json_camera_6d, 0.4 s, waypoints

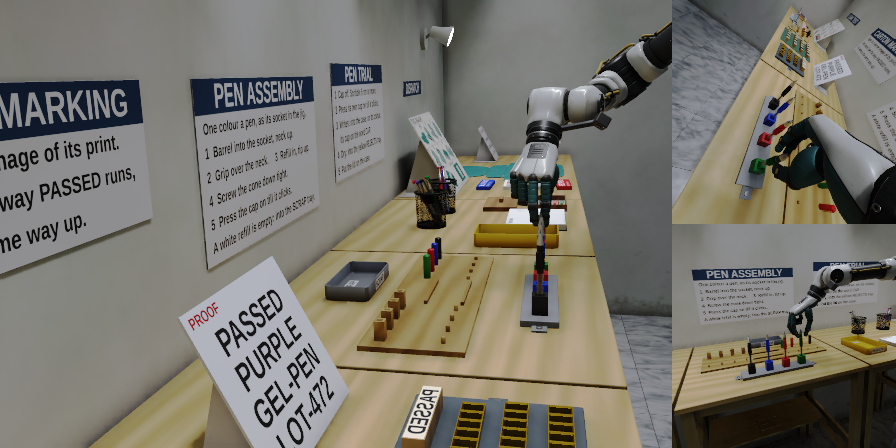R 381 -12 1293, 5 98 21, -48 21 -85, 16, tips 15 31 124, 24 62 125, 7 62 125, -10 40 65, -22 39 58. Base. Camera 394, -5 -98 -20
{"arm": {"position": [0.381, -0.012, 1.293], "rotation": [0.875, 0.059, -0.481, -0.482, 0.206, -0.852], "gripper": 0.016, "thumb": [0.015, 0.031, 0.124], "index": [0.024, 0.062, 0.125], "middle": [0.007, 0.062, 0.125], "ring": [-0.010, 0.040, 0.065], "little": [-0.022, 0.039, 0.058]}, "base": [0.000, 0.000, 0.000]}

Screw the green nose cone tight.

{"arm": {"position": [0.380, -0.013, 1.293], "rotation": [0.991, -0.074, 0.113, 0.126, 0.195, -0.973], "gripper": 0.016, "thumb": [0.015, 0.031, 0.124], "index": [0.024, 0.062, 0.125], "middle": [0.007, 0.063, 0.125], "ring": [-0.010, 0.040, 0.066], "little": [-0.022, 0.039, 0.059]}, "base": [0.000, 0.000, 0.000]}
